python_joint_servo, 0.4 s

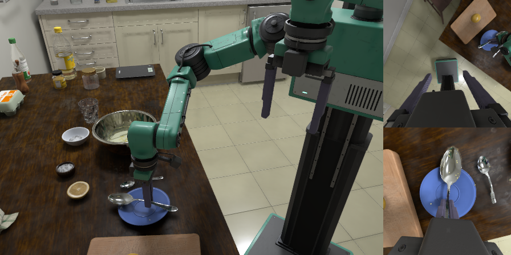R joints 45 61 -66 90 68 -73 92, 462 -360 39, 1 -1 -100, -90 -43 0, 7. L joints 121 16 -87 98 121 -96 85, 389 -37 396, 0 0 -100, 0 -100 0, 80. Torso joints 789. Camera 877 99 682, -68 -50 -54, -59 81 0
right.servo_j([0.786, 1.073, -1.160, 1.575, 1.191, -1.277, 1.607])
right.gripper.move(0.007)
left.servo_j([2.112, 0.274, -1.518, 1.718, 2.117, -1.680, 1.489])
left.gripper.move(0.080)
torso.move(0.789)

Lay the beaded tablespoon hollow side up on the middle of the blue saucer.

right.servo_j([0.788, 1.072, -1.161, 1.572, 1.193, -1.277, 1.596])
right.gripper.move(0.022)
left.servo_j([2.111, 0.273, -1.519, 1.717, 2.116, -1.680, 1.489])
